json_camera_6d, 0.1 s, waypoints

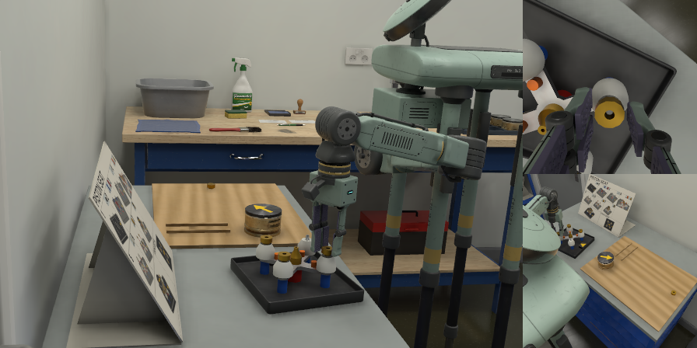R 136 143 1299, -5 97 25, 72 21 -66, 31. Base. Camera 1415, 5 -97 -25
{"arm": {"position": [0.136, 0.143, 1.299], "rotation": [0.693, -0.150, 0.705, 0.719, 0.210, -0.662], "gripper": 0.031}, "base": [0.000, 0.000, 0.000]}

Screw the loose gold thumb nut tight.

{"arm": {"position": [0.137, 0.143, 1.298], "rotation": [0.306, -0.228, 0.924, 0.951, 0.123, -0.285], "gripper": 0.031}, "base": [0.000, 0.000, 0.001]}
